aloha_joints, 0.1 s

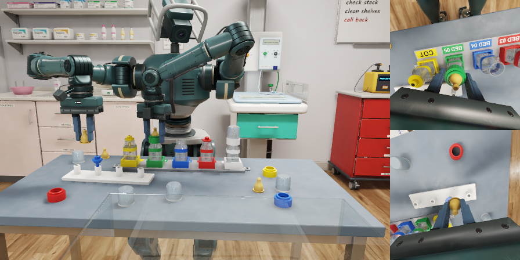R joints 102 50 -97 104 -82 90 -126, 456 -225 143, 0 0 -100, -1 -100 0, 25. L joints 116 5 -111 110 -69 65 73, 323 -37 107, 0 1 -100, 38 93 0, 46. Torso joints 349. Base. Camera 1267 150 354, -97 -5 -22, -5 100 1
[2.033, 0.084, -1.944, 1.918, -1.206, 1.138, 1.278, 0.42, 1.783, 0.874, -1.695, 1.812, -1.431, 1.571, -2.204, 0.23, 0.349, 0.000, 0.000, 0.000]

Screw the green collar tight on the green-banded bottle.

[2.033, 0.085, -1.943, 1.918, -1.205, 1.137, 1.279, 0.33, 1.783, 0.874, -1.695, 1.812, -1.431, 1.571, -2.204, 0.18, 0.349, 0.000, 0.000, 0.000]
